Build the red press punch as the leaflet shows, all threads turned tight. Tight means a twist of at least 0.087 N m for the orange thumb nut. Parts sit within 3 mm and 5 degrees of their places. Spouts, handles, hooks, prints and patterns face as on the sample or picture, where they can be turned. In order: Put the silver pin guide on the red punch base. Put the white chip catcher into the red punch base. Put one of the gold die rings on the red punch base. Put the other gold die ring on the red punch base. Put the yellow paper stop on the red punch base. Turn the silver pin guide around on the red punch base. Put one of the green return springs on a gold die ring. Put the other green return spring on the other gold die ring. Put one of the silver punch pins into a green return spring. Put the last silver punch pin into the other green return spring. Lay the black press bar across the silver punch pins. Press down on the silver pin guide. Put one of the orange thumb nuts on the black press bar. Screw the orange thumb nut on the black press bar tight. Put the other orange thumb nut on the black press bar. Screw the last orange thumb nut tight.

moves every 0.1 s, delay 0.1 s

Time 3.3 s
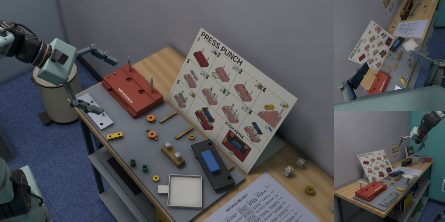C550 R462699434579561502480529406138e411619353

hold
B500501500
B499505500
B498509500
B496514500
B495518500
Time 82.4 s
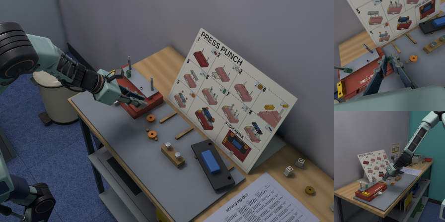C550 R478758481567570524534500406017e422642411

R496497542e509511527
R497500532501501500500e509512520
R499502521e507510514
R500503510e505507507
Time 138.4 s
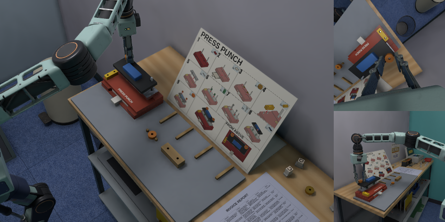C550 R466750525501600501455499589036e442683440

R499500500499443500500
R500500501499446500490
R500500501500467500500
R500500500500488500500
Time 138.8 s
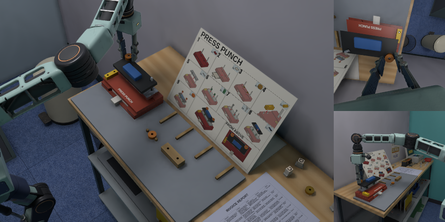C550 R466750525500600501408500538028e442685440

hold
hold
R500500499500500500497
hold
hold
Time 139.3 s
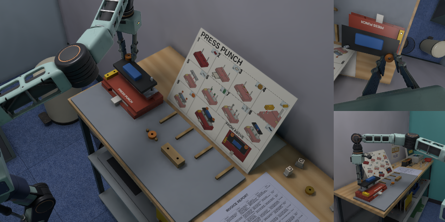C550 R466750525500600501407500537028e442685440

R500500500500525500500e500500500
R500500500500549500500
R500500500500557500500
R500500500500558500500
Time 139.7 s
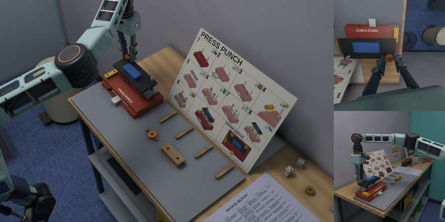C550 R466750525501600501433500575027e442684440

R500500500500558500500
R500500500500558500500e498495501
R500500500500557500500
R501500500500557500500
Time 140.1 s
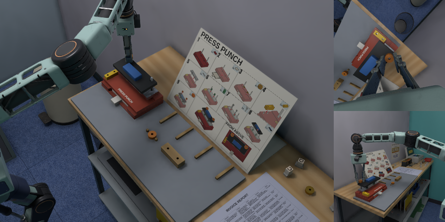C550 R466750525501600500515500599027e441681441

R501500500500558500500
R501500500500559499500
R500500500500558499500
R500500500500557500500
